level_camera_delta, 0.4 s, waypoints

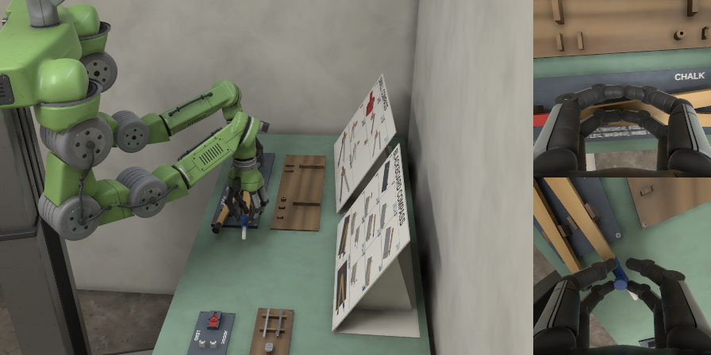R -87 972 1463, -1 100 -1, 88 0 -48, 11, tips 18 -14 145, 18 13 144, -18 13 146, -18 -18 146. L -71 991 1750, 30 95 -7, -21 0 -98, 0, tips 18 8 130, 18 -5 130, -18 -7 129, -18 7 129. Base. Camera 1035, -2 51 86, 100 4 0

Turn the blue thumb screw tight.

R510499493500589499489t500521490i500472484m500469481r500534481 L500502501500500500500t500499499i500502498m500501500r500499500 B500500500
